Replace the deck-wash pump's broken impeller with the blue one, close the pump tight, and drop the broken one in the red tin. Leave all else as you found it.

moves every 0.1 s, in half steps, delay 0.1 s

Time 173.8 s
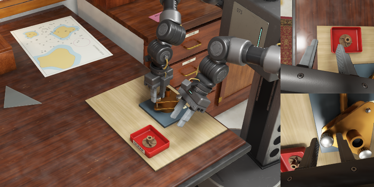C538 R519743553500600500567500574035e530647611 L532723497449583477460500591037e610649473

R499500501500382500500
R499500501500382500500e501496501
R501498501500380500500e497502503
R500500500500382500500e497502503
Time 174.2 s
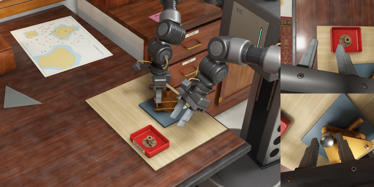C538 R519743553500600501485499599035e530647611 L532723497449583477460500591037e610649473

R500500500499382499500e499500501
R500500500500382500500e501496501
R500500500499380501500e501498499
R500500500500380500500e499500501
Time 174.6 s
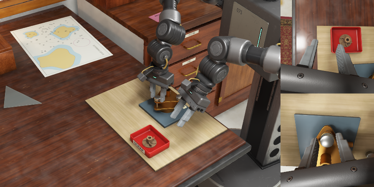C538 R519743553500600500414500552035e530647611 L532723497449583477460500591037e610649473

R500500500500380500500e500500500
R500500500500380500500e500500500
R500500500500382500500e499502501
R500498500500382500500e499500501
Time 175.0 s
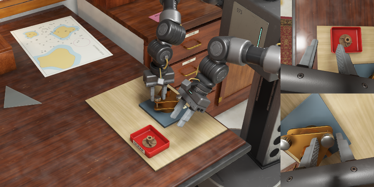C538 R519743553500600500406500466035e530647611 L532723497449583477460500591037e610649473

R500498500500380500500e500500500
R500500500500380500500
R501500501500380500500
R501498501500388500500
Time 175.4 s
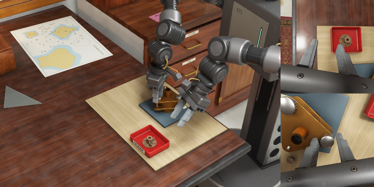C538 R519743553500600500467500406035e530647611 L532723497449583477460500591037e610649473

R501498501500430500500
R500500500
hold
hold
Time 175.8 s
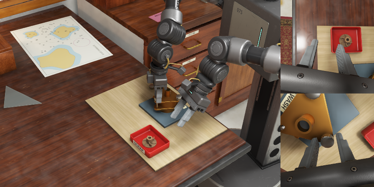C538 R519743553500600500509500400035e533643610 L532723497449583477460500591037e610649473

R500500500500550500481
R500500500500598500500
R499500501500616500500
R500500500500620500500
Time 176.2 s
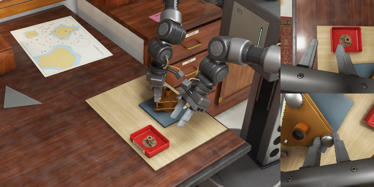C538 R520743553500600500464500407024e531646610 L532723497449583477460500591037e610649473

R500500500500620500500
R499502501500620500500
R500502503500616500500
R501502501500618500500
